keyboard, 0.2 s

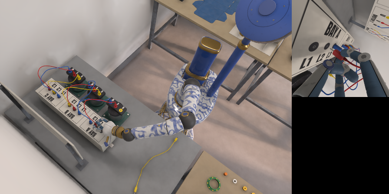R -195 1300 507, -80 46 39, -38 -88 28, 19, tips 0 28 100, 12 2 145, -12 3 144. Base. Camera 1488, 7 87 48, 100 -8 0

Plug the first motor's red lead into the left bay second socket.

> f7 x15
